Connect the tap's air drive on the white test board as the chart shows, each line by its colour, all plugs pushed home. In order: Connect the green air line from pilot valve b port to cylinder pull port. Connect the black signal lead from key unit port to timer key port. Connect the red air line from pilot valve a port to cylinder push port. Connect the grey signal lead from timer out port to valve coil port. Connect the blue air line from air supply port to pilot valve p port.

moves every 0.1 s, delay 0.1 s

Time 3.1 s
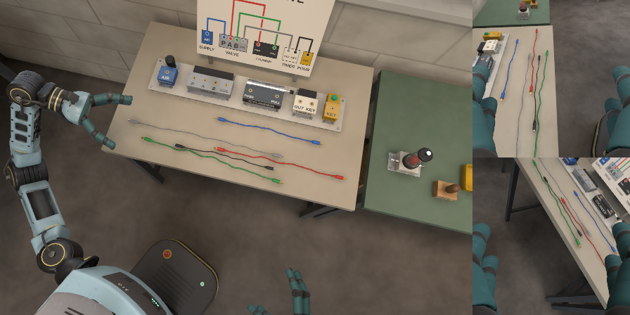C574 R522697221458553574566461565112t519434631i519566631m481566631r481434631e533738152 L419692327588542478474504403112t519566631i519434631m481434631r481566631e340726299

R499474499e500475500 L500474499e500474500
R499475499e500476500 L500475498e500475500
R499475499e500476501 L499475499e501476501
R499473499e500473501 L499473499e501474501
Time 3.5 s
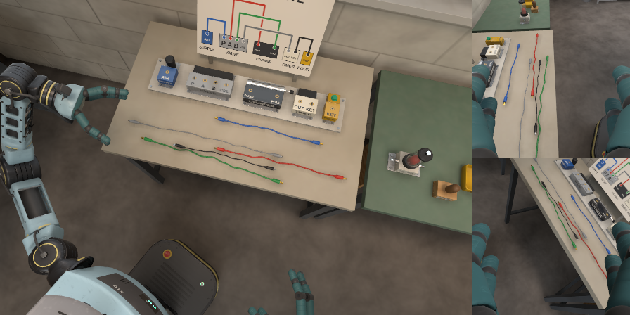C574 R522689221458553574566461565112t519434631i519566631m481566631r481434631e533730152 L419683327588542478474504403112t519566631i519434631m481434631r481566631e340718299

R499471499e500471500 L499471499e501472501
R499471499e500471500 L499471499e500471500
R500472499e500472500 L499472498e500472500
R500473499e500474500 L499473498e500473500
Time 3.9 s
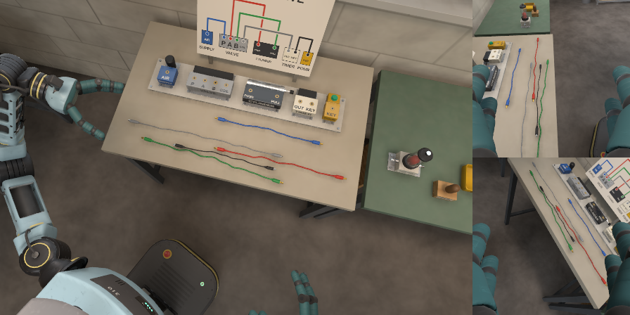C574 R522680221458553574566461565112t519434631i519566631m481566631r481434631e533721152 L419675327588542478474504403112t519566631i519434631m481434631r481566631e340709299

R500474499e500474500 L500473499e501474500
R499474499e500475500 L500473499e501474501
R499474498e500475500 L500473499e501474500
R499474498e500475501 L499474499e501475501
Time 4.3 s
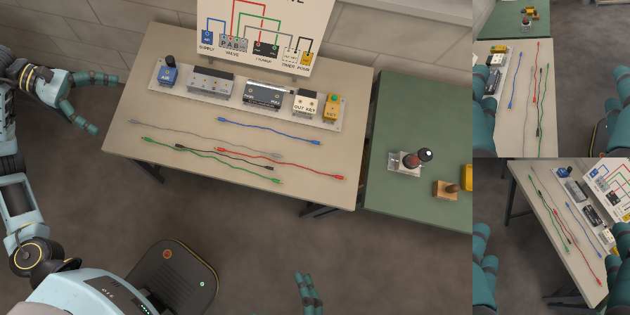C574 R522671221458553574566461565112t519434631i519566631m481566631r481434631e533712151 L419666327588542478474504403112t519566631i519434631m481434631r481566631e340700299

R499473499e500474501 L499473499e501474500
R499472499e500472501 L499472499e501473500
R499472499e500472500 L499472499e500472500
R500472499e500472500 L499472499e500472500
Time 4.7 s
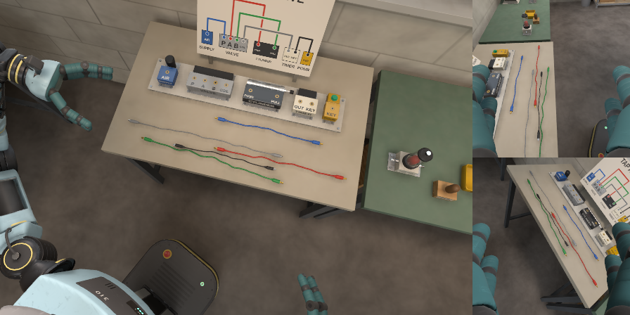C574 R522663221458553574566461565112t519434631i519566631m481566631r481434631e533704152 L419657327588542478474504403112t519566631i519434631m481434631r481566631e340692299

R500473499e500473500 L499473498e500473500
R499472499e500473501 L499472498e501473500
R499471499e500472501 L499471499e501472501
R499470499e500471501 L500470499e501471501
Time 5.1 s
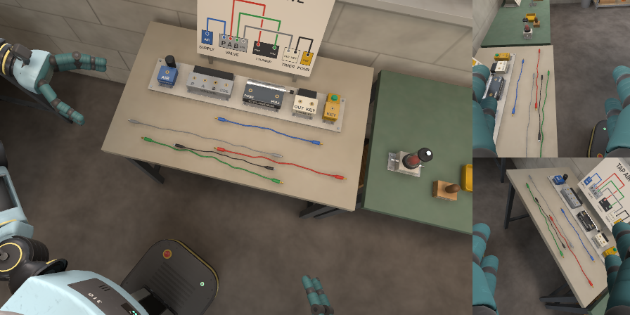C574 R522655221458553574566461565112t519434631i519566631m481566631r481434631e533695151 L419650327588542478474504403112t519566631i519434631m481434631r481566631e340683299

R499470499e500470500 L500470499e501470500
R499472499e500472500 L500471499e500471500
R499475498e500475500 L499474499e498473499
R500479498e499479499 L499479499e497476498
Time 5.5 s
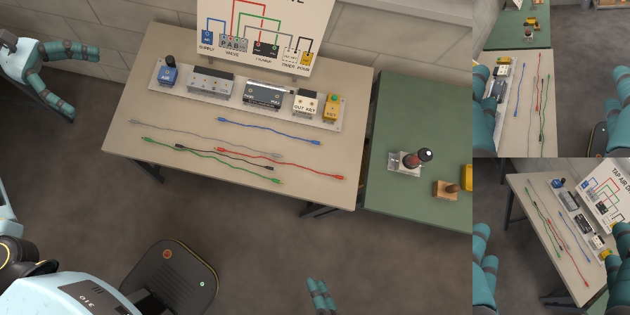C574 R522645221458553574566461565112t519434631i519566631m481566631r481434631e533685152 L420639327588542478474504403112t519566631i519434631m481434631r481566631e340674299

R500484498e499484499 L499484498e496481498
R499489499 L499490499e498488499
hold
hold
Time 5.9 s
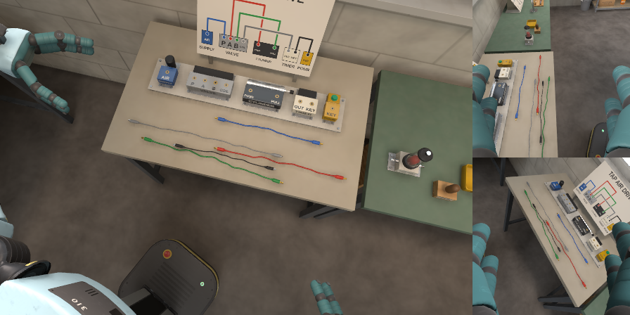C574 R522639220458553574566461565112t519434631i519566631m481566631r481434631e533680151 L419634327588542478474504403112t519566631i519434631m481434631r481566631e339667299

hold
hold
hold
hold
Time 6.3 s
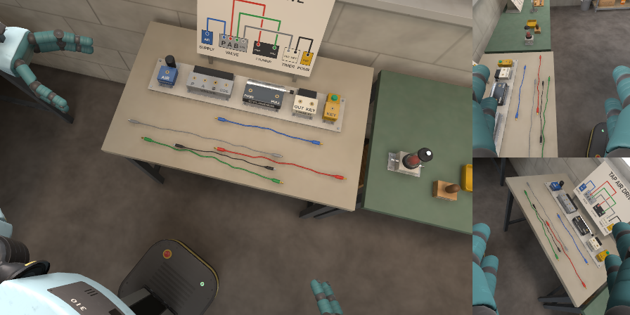C574 R522638221458553574566461565112t519434631i519566631m481566631r481434631e533679151 L419633328588542478474504403112t519566631i519434631m481434631r481566631e339666299

L499499498 B503498502
B509494506
B517488511
B525483515
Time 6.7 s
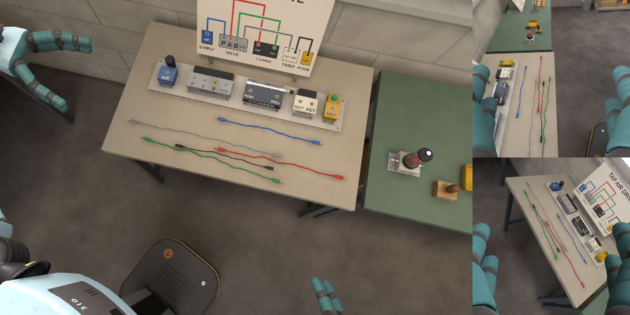C574 R523638222458553574565461565112t519434631i519566631m481566631r481434631e535679153 L419633328589542479475504403112t519566631i519434631m481434631r481566631e340666299

B532479519
B538475523
B543471527
R500500499 B549468530
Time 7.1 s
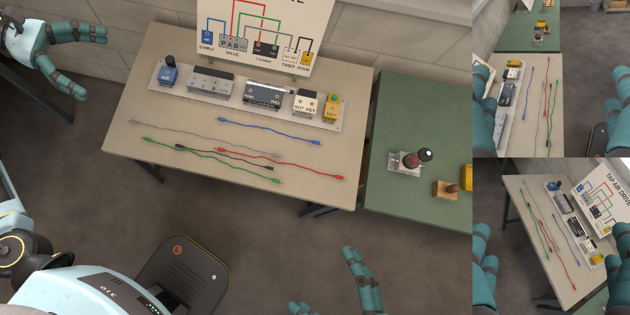C574 R538638235453553571561461569112t519434631i519566631m481566631r481434631e551679164 L428633334589542485481504402112t519566631i519434631m481434631r481566631e349666300

B553465532
B556463534
B559462536
B561461537
